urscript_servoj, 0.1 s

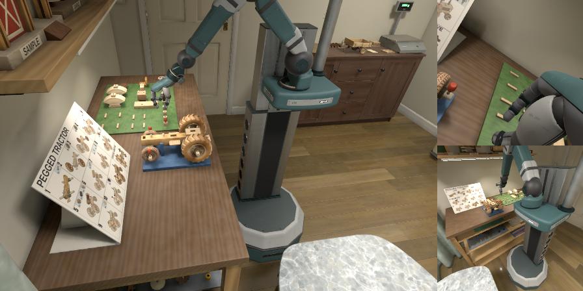R joints 99 35 109 -1 6, -10 -574 988, 6 -1 -100, -23 -97 0, 9, tips 15 30 124, 15 64 126, 6 43 74. Torso joints 719. Base. Camera 1072 -549 1560, -78 18 -59, 19 98 4
servoj([1.7240, 0.6056, 1.9090, -0.0221, 0.0987])
rq_move(230)
set_thumb([0.015, 0.030, 0.124])
set_index([0.015, 0.064, 0.126])
set_middle([0.006, 0.043, 0.074])
set_torso([0.719])
set_base([0.000, 0.000, 0.0000])

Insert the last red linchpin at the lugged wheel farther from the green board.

servoj([1.7975, 0.6362, 1.9154, -0.0626, 0.0909])
set_base([0.000, 0.000, -0.0002])
